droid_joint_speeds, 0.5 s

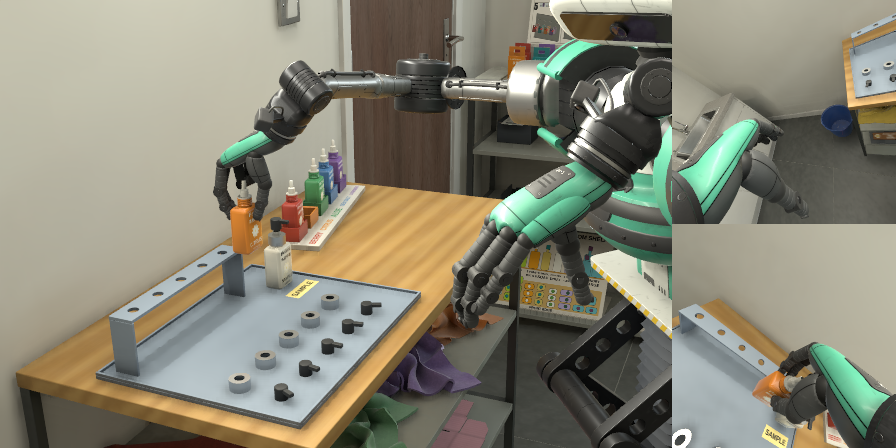R joints 95 46 -78 97 52 -93 78, 603 -224 182, 1 0 -100, 85 -52 1, 26, tips 15 25 124, 23 67 125, 6 66 125, -10 43 56, -22 42 51. L joints 1 70 47 133 81 -101 28, 370 363 274, 0 0 -100, -100 0 0, 96, tips 15 12 123, 21 -106 124, 4 -106 125, -13 -107 122, -28 -104 102. Torso joints 229. Base. Camera 653 1094 636, -14 -93 -34, -99 16 -3

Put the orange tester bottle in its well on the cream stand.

[0.04, 0.66, 0.09, 0.26, 0.22, 0.18, -0.43, 0.88, 0.000, 0.000, 0.000, 0.000, 0.000, 0.000, 0.000, 0.000, 0.000, 0.000, 0.000, 0.000, 0.000, 0.000, 0.000, 0.00, 0.00, 0.00, 0.00, 0.00, 0.00, 0.00, 0.00, 0.000, 0.000, 0.000, 0.000, 0.000, 0.000, 0.000, 0.000, 0.000, 0.000, 0.000, 0.000, 0.000, 0.000, 0.000, -0.001, 0.000, 0.000, 0.000]
